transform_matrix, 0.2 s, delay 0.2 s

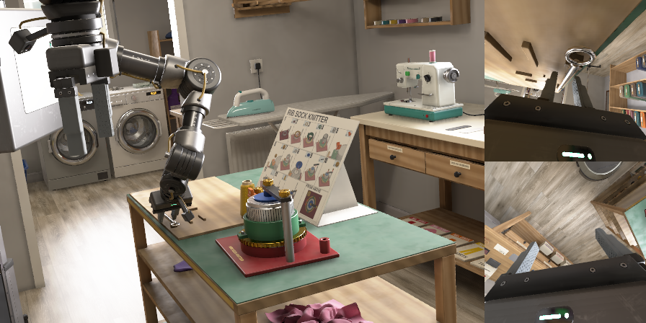R 396 -494 427, 0 0 -100, 0 100 0, 110. L 262 415 26, -33 63 -71, -89 -47 0, 30. Base. Camera 676 -1294 557, -10 97 -22, 99 8 -10
right matrix: -1.000 0.000 0.000 0.396 0.000 1.000 0.000 -0.494 0.000 0.000 -1.000 0.427; gripper: 0.110
left matrix: 0.330 -0.885 -0.329 0.262 -0.625 -0.466 0.626 0.415 -0.707 -0.001 -0.707 0.026; gripper: 0.030
base: 0.000 0.000 0.000

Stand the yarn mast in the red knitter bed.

left matrix: 0.330 -0.885 -0.329 0.263 -0.626 -0.465 0.626 0.415 -0.707 -0.001 -0.707 0.026; gripper: 0.000
